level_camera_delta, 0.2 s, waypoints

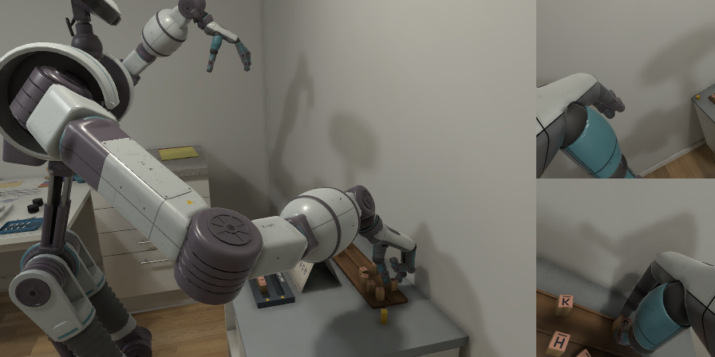R 312 571 920, 3 100 0, 100 -3 7, 2, tips 21 42 153, 24 74 155, 8 54 89. L -152 36 1559, 0 100 0, -97 0 -22, 119, tips 21 14 152, 30 -130 154, 6 -130 154. Base. Camera 619, -1 30 95, 100 3 0

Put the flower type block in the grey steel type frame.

R500459500500499500498t501512496i502488496m500500496 L500500500 B500500500
